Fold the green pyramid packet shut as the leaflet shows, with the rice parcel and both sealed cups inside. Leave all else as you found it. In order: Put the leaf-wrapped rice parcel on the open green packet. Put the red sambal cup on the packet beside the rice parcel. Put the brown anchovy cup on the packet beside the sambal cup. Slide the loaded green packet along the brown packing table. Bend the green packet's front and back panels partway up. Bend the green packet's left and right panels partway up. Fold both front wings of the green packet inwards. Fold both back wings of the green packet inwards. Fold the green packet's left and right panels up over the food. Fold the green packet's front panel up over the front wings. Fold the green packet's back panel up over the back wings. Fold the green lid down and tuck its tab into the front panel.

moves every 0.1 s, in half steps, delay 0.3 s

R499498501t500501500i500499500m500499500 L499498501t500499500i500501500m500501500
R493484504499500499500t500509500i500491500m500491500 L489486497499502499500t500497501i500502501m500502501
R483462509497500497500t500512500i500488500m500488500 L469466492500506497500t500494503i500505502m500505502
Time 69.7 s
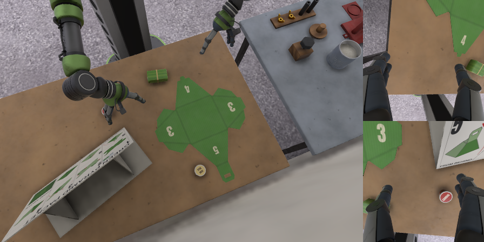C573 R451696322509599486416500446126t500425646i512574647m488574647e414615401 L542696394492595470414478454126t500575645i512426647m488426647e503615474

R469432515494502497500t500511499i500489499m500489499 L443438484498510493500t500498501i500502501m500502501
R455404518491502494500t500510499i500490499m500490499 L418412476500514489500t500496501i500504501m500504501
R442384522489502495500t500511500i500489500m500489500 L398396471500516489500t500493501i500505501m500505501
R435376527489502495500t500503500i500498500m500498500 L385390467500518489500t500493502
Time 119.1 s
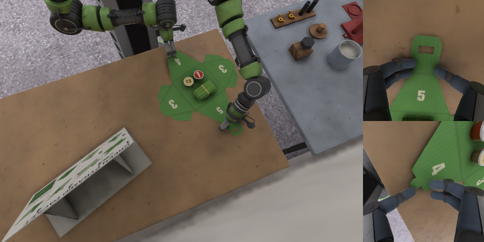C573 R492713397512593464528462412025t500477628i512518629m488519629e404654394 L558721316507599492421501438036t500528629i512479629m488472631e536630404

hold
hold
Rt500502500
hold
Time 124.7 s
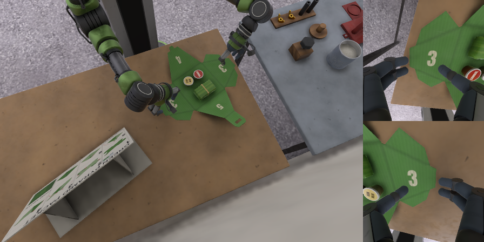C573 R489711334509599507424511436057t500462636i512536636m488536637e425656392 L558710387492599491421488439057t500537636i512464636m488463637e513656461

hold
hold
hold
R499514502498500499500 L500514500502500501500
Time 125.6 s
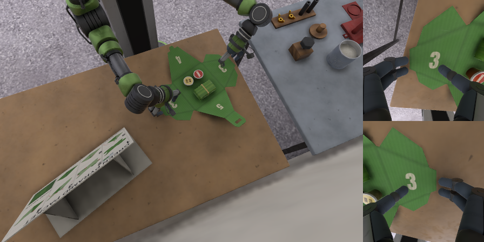C573 R489715333510599507421512439057t500462636i512536636m488536637e425656392 L558714387490599493422488439057t500537636i512464636m488463637e514656460

R509502508 L490502494
R511502509 L487502494
Lm500501500
Li500501500
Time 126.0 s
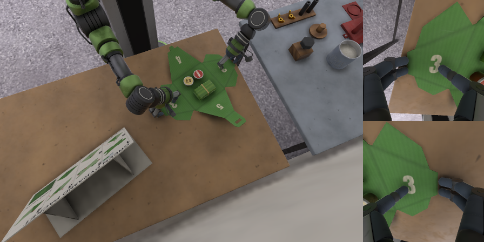C573 R490718334510599507421512439057t500462636i512536636m488537636e425656392 L558718386490599493422488439057t500537636i512464636m488463637e514656460

R502502504
Ri500498501m500497501 Li500503500m500503499
Ri500497501 Li500504500m500504499
Rm500496501
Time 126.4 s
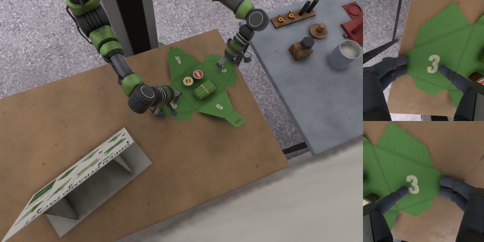C573 R491718335509599507421511439060t500462636i512539636m488539636e425656392 L556718386491599493422488439060t500537636i512461637m488461637e514656460

R500498503504500495500t500505494i500497500m500497500 L497496500497500503500t500495494i500503500m500503500
R499490502505500491500i500498500 L499488502493500508500
R499478502512500484500t500505495m500498500 L499476502490500515500t500496495m500502500
R497464500517500478500t500504498 L500464503483500522500t500496498i500503500
R499452502521498473500t500504499 L500454503479500527500t500501500m500503500
R500444503522500472500t500501500i500495500m500495500 L499446502476500530500t500499500i500505500m500505500
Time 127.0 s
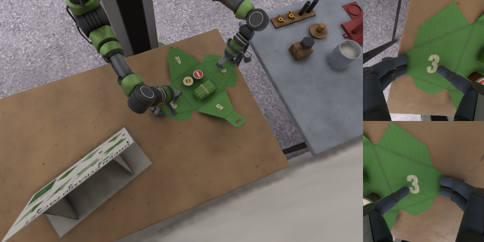C573 R491718335510599508421513439056t500466632i512539637m488539637e425656392 L556718386490599492422487439056t500533631i512461637m488461637e514656460

R505438507520500475500t500502499i500493499m500493499 L493438496480500525500t500498499i500507499m500507499
R514432512513500482500 L485432490t500497499
R524430521t500501499i500494499 L473430482t500498499
R536432529501498498500 L461432474
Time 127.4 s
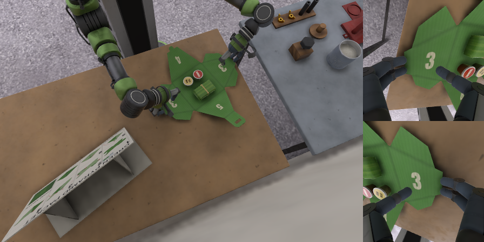C573 R491711335523596517424528441053t500470630i512540637m488540637e425656391 L556712386477596483424472441055t500532630i512460637m488460637e515656460

R543438535 L454438468499502502500
R551446542501500498500m500494500 L448444462497502503500
R554454545504500495500t500502499i500493497m500493497 L443456458496502505500i500505500m500505500
R555464546507500492500i500493497m500493497 L442466457495500506500t500498499i500507497m500507497
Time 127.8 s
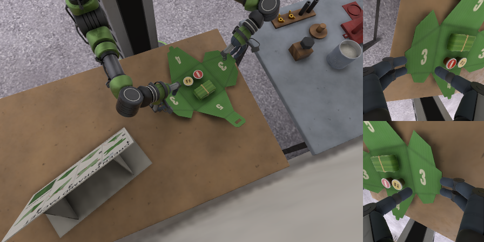C573 R494701337529593521426536443051t500471629i512539637m488539637e425656392 L554701383472593478427464442051t500529629i512461637m488461637e515656460

R554476545507500492500 L442478457495500509500t500497499
R549484541507500492500t500502500i500497498m500497498 L446486461495500509500i500505498m500505498
R539480531 L457482470495500509500t500497500i500502499m500502499
R523468520 L470474482t500502502i500502499m500502499
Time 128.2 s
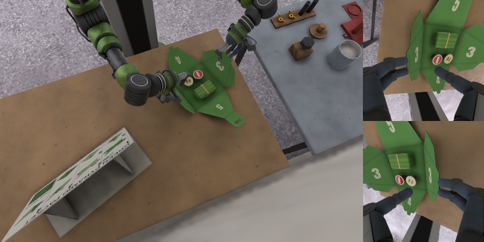C573 R502691344529593522426537443042t500473628i512532633m488532633e425656392 L545691377471593478426464443044t500528628i512467633m488467633e514656460

R492466509500504500500t500502500i500497498m500496498 L491472508499496502500
R458476503498514506500t500497502i500498499m500497499 L507476541504486495500
R418502500494528513500m500498500 L521502579511472491500
R385534498490542521500 L530534611519458485500
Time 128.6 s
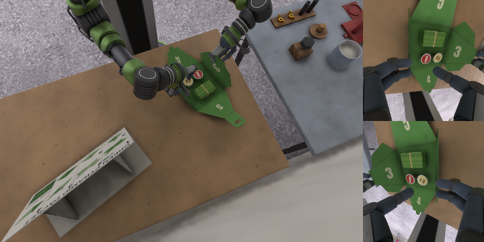C573 R508689348531592524427540444039t500474628i512530632m488530631e426656392 L539689372468592476428460443038t500526628i512471631m488471631e513656460

R379564498488550526500 L533564617521450482500
R395586498488548526500 L528586602523452480500
R422588498489540522500 L522588575520460483500
R447576496490530518500 L515576550515470486500
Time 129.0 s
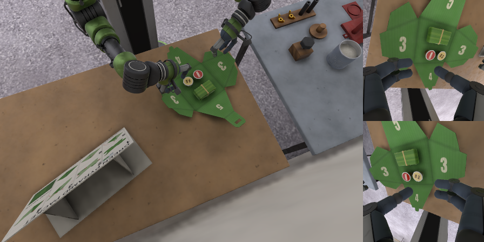C573 R499688348529594518419534452039t500472630i512528630m488527631e420656400 L542688381474594477434466434039t500528630i512472630m488472631e507656466

R467554498492520512500 L511554530511480491500
R482534500496512507500 L505532518505488494500
L502516510
R494506500499504502500
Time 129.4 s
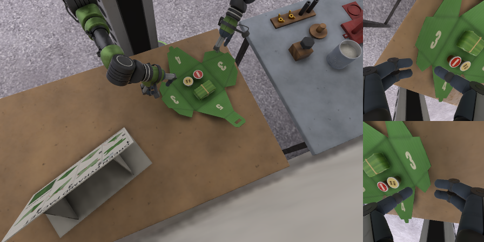C573 R484701347520598507407521471039t500471630i512528630m488527631e413654413 L546701395488598483449479417039t500528630i512472630m488472631e496654475

hold
hold
hold
R497528500502500491500 L497528500492498503500
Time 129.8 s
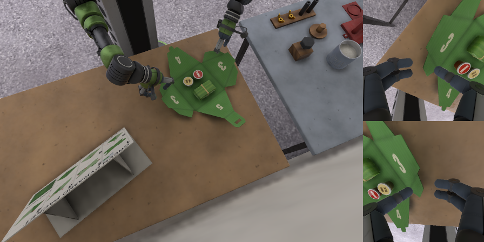C573 R482705347517598504404518476039t500471630i512528630m488527631e412654415 L547705398491598485453482413039t500528630i512472630m488472631e494654477

R496556499503500481500 L497556500484498510500
R496572499505500476500 L496574502478498513500
R499568502505502476500 L496568499477498511500
R510548506503514481500 L488548489483486507500
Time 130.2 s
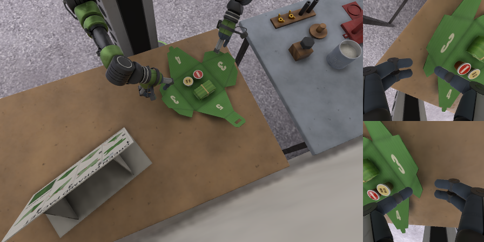C573 R482707347519598504405519477039t500471630i512528630m488527631e412654415 L547707397490598483454480414039t500528630i512472630m488472631e494654477

R525528511501526490500 L482526479492474503500
R532512518500536503500 L474512472504462498500
R534506519498540517500 L474504472515460495500
R527508515498530533500 L480506477530470489500
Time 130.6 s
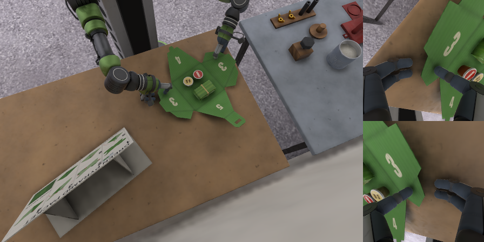C573 R483718347531595505407532483039t500471630i512528630m488527631e413653417 L546718396486595471460468414039t500528630i512472630m488472631e492653477

R518512510497518546500 L486510485542484486500
R510512504498506551500 L494512492549494484500
R506510500498502551500 L498510496550498485500
R503504500499500552500i500499500 L500506497550498485500
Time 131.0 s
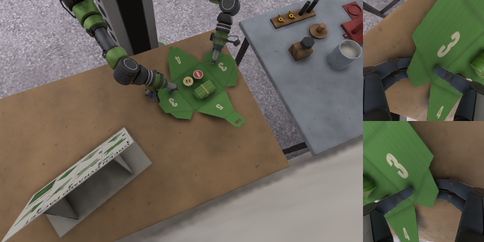C573 R487719350518598500402518499039t500471630i512528630m488527631e407653416 L542719392494598483475482405039t500528630i512472630m488472631e494653482

R502502501499502550500 L500502500547498488500
R500500500500502537500i500498499 L500502500535498491500
Ri500497499 Lt500502502i500502499
R496504499501500511500t500497502i500497498 L500504503511500496500
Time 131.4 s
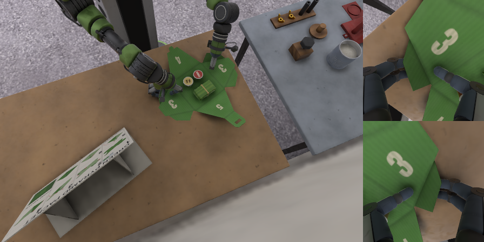C573 R488720349491600499400491500038t500473628i512529632m488527631e411655406 L542720392502600509475509404039t500527628i512471631m488472631e502655478

Rt500497503i500497498 Lt500503502
Rt500496503i500497498 Li500503498
Lt500503502
Rt500496503 Lt500503503i500503498
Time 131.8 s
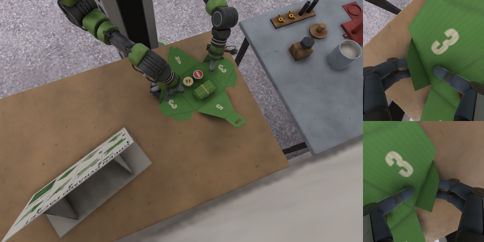C573 R488719350482598499402482500038t500473628i512528631m488527631e413655404 L542719392505598517476518405039t500527628i512471631m488472631e504655475

R497508500500498503500t500500502i500499499m500496499 L502506501504502501500t500499502i500502499m500503500
R504510498499490513500t500510502m500489500 L501508493513510498500t500490501i500501500m500512500
R514512496499478526500t500501500i500498499m500498499 L500510484524522494500t500499499i500502499m500502499
R517512496498468533500t500503498i500495498m500499498 L500510482530532489500t500498498i500505498m500501498
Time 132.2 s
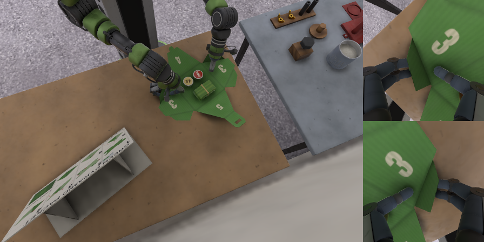C573 R488719350482598499402482500037t500473628i512527631m488527631e413655404 L542719392505598518476518405038t500527629i512472631m488473631e504655475

R514510496498464536500t500501498i500492498m500499498 L500510484532536488500t500498498i500508498m500500498
R511508496498464530500 L501506487528534490500i500507498
R507506498496470526500t500501501i500491498m500495499 L499504492524530491500t500498501i500509498m500505499
R504504498498478517500t500501502i500491498m500495499 L501502496517522493500i500509498
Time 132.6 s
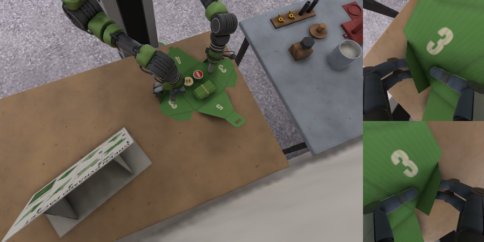C573 R489720349469595495406469488025t500482624i512527630m488522629e419656398 L542720390512595529465531412027t500519625i512473630m488478629e508656469

Lt500499502i500509498m500505500
Rt500500503m500497500 Lt500501503i500506499m500502501
Rt500499503i500495499 Lt500502503i500504500
Rt500500502i500494499m500498500 L500504503502502501500t500501502i500504499m500501500
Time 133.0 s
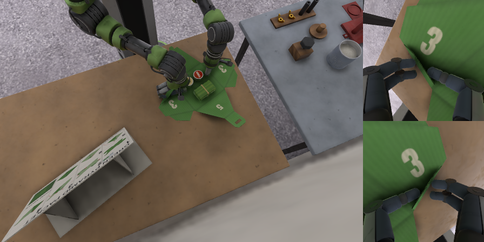C573 R491720348460591488412459476017t500486624i512521630m488517628e424656395 L543720389521591536456542421018t500515624i512479630m488482628e510656464

Rt500501501i500493498m500498500 Lt500500502i500505499m500502500
R489502501502508491500i500496499m500499500 L502502510492492506500t500500501i500503500m500501500
R475496502505528473500t500499500i500500499m500501500 L503496524474472514500t500500499i500501500m500499500
R465492504508542457500t500498500i500502500m500503500 L505492534459458520500t500502500i500498500m500497500
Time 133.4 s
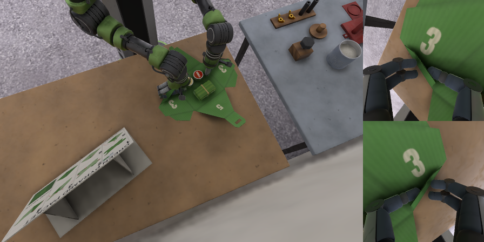C573 R491720348460591488412458476015t500486625i512521630m488515628e424656395 L543720389521591536455542421017t500515625i512480630m488483629e510656464

R469490508508546451500t500497499i500504500m500504500 L499492531454454519500t500503499i500496500m500496500
R482480508504536456500t500494500i500506500m500507500 L496480520458464514500t500504500i500495500m500495500
R492462506502522464500t500490502i500507501m500509501 L495462509467478511500t500509502i500494500m500492501
R499440502502506470500t500490504i500504501m500508502 L499440502471494509500t500509503m500493501
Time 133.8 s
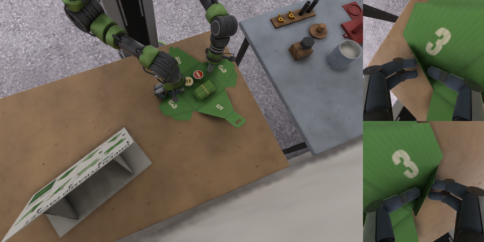C573 R487719349475597497404475491018t500485625i512522629m488517628e416656402 L543719392508597523468525409020t500517625i512479630m488482629e506656473

R501418498501492474500 L503418500474508509500t500508503m500494501
R504416490501480477500t500496502m500503501 L508416497478520507500
R507436480502470483500t500497501 L519434487483530507500
R515458465503458487500t500498501 L531458477488540505500t500501501
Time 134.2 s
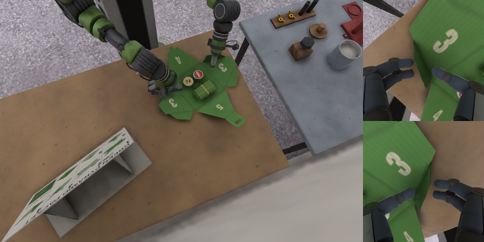C573 R487712349494600500400494498035t500474628i512527630m488525630e410655408 L542712392501600506474506404035t500526628i512473630m488474630e500654479

R525472447505444488500 L546474463489554506500t500501501
R531480434505434488500 L556480454489564506500
R533484426506426487500 L563484449489572506500
R535492424506424487500 L563490449488574508500
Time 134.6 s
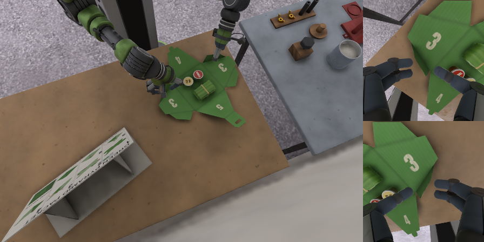C573 R489703345502600501402502478039t500472629i512527630m488527630e415655405 L546703389498600498456497410039t500528629i512473630m488473630e502655474

R533500426508424485500 L563502449488576508500
R531508431506426487500 L558510452488572508500
R527516439505434488500 L554516457489566506500
R522518450504444490500 L543518466492554506500
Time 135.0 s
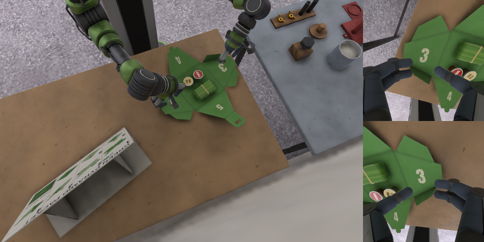C573 R494702334507600505416509446039t500471629i512527630m488527630e424656394 L555701382493600494428491431039t500529630i512473630m488473630e511656463

R518516465502458491500 L532516475493540505500
R511510475502472494500 L520512483495528503500
R506506487501482496500 L511506491
hold
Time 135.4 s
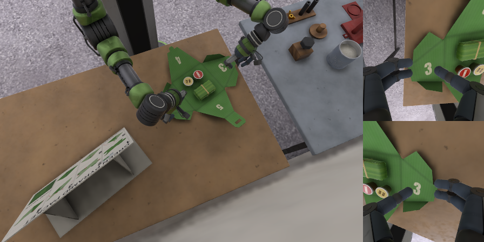C573 R499704324511599512444516419039t500471629i512527630m488527630e436653376 L564704374486599491408484463039t500529630i512473630m488473630e527653447

L501500498500504500500
R498500499
hold
hold
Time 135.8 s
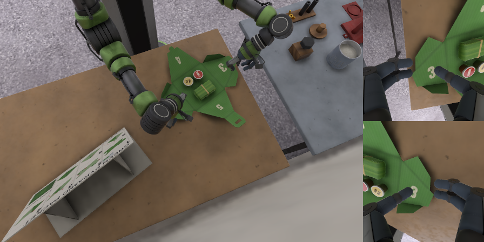C573 R500705322512598514451518415039t500471629i512527630m488527630e438652373 L565705373485598491406482470039t500529630i512473630m488473630e529652445

hold
R499528502510496498500 L500528503499504510500
R500554500518492495500 L502556501500508518500
R500572500525492493500 L502574501499510526500
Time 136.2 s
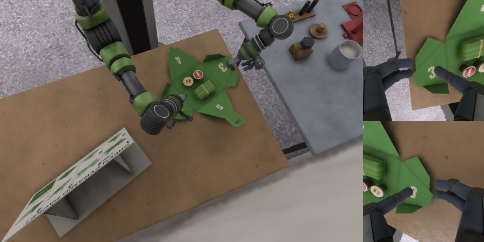C573 R500705322512598514451518415039t500471629i512527630m488527630e438652372 L565705373484598491406482471039t500529630i512473630m488473630e529652444

R503568500524492491500 L500568497499512526500
R509548511515488492500 L487548494495512517500
R517524523507482492500 L472524489493516508500
R523508531494476495500 L462508485492520493500
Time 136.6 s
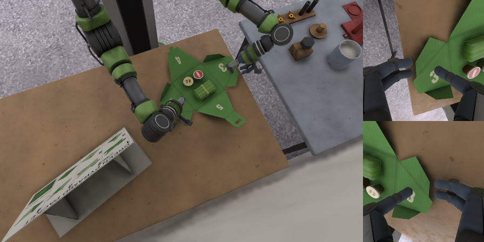C573 R500715322514596525455529415039t500471629i512527630m488527630e441650366 L565715373473596492407472475039t500529630i512473630m488473630e535650440

R523502534482472500500 L462502485495524482500
R519508527468470509500 L471506491505530467500
R511512518456472520500 L480512496513534455500
R503514508451480523500 L490512499514526448500
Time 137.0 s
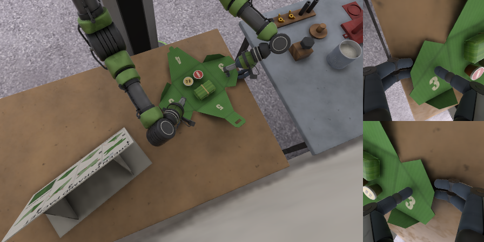C573 R504718326514595526465530411039t500471629i512527630m488527630e443649365 L561718371472596492405471485039t500529630i512473630m488473630e535649438

R499510504449490519500 L494510500509516447500
R499504502450496515500 L497506503504506447500
R497502503453500512500 L499502502501502450500
R499500502465500509500 L500500503500500463500m500502499
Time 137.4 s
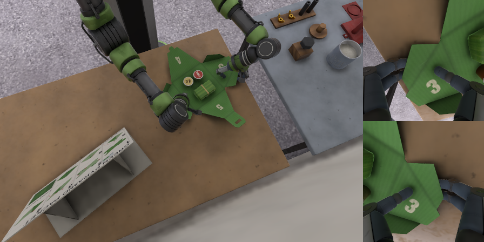C573 R505720327502600504476504403039t500472629i512528630m488528631e443651373 L559720370496600500400496499039t500528629i512472630m488471631e528651439

Rt500500502
Lt500501502m500503499
Rm500498499
Rt500499502 L502506501500500497500
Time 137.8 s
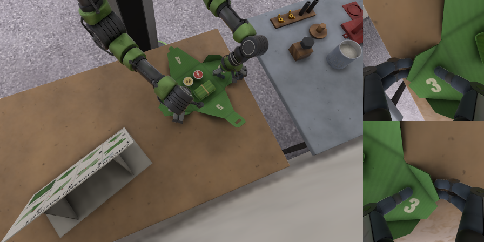C573 R505719327497599484476484404039t500472628i512528630m488529631e441653378 L559719370516599500401516500040t500528628i512472630m488471631e523653443

Lt500501502m500503498
Rm500498498
R496508505490508502500t500507501i500492500m500499499 L496508505501492493500t500493501i500508500m500501499
R498512514481518507500t500511501i500488500 L485510505502482480500t500498500i500501500m500501499
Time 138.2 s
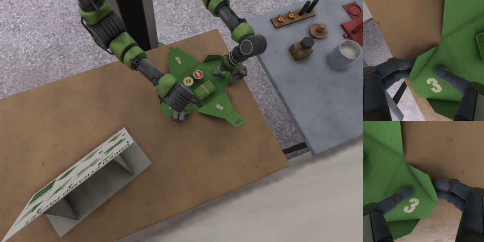C573 R505719327496598483477482404039t500472629i512528630m488528631e441653379 L559719370518598500402518501039t500528629i512472630m488472631e522653443

R498512520471528509500t500501501i500501500 L481512507502470470500t500497499i500502499m500504499
R497510521468536512500t500498500i500502499m500495499 L481510507503464466500t500497498i500502498m500507498
R497510516470536511500t500498499i500501498m500492498 L483508507504464469500t500498499m500508497
R497508513475534510500t500498500i500497498m500491497 L488506505504466474500t500497501i500505499m500510498
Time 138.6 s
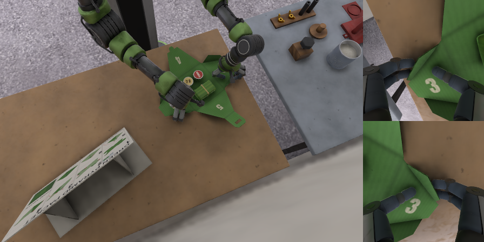C573 R505719328494597478472477407028t500480628i512520631m488529631e440653381 L559720370523597501403523496033t500523627i512476630m488471631e521654444

R496508510482526508500t500501500i500494498m500489497 L493504505503474481500i500505500
Lt500499502m500508498
Rt500501502i500496500 L497504503t500500502i500503500m500506499
Rt500499503m500494499 L499504504500496497500t500502503i500501501m500504500
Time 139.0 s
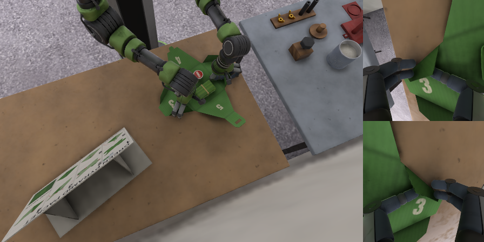C573 R505720330482592464457460419022t500484624i512521628m488525630e437655386 L557720371539592510411540478021t500516624i512480628m488478630e517655448

Ri500499501
Ri500499501
R496504499503498500500t500499502i500499500m500496499 L502506504500502503500t500501502
R493500486519480493500t500500501m500499500 L514500502497520521500t500500501m500501500
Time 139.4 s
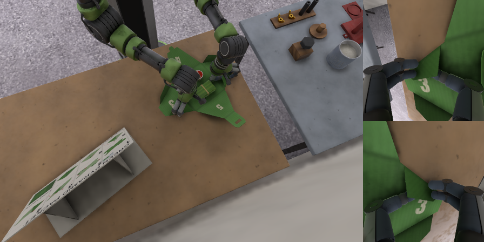C573 R505720330480591463455458421017t500485624i512517628m488521630e437655386 L557720371541591511413542476018t500516625i512482629m488480630e516655448

R491494474537462485500t500499500i500501500m500501500 L528494501494538540500t500501500i500499500m500499500
R492490472547454480500t500498499i500503499m500503500 L530492499493546550500t500502500i500498500m500497500
R499486480546460481500t500496499i500505500m500505500 L520486496493540547500t500504499i500496499m500495500
R502468491536472486500t500493501i500508500m500507500 L505470497495526539500t500509501i500492500m500492500
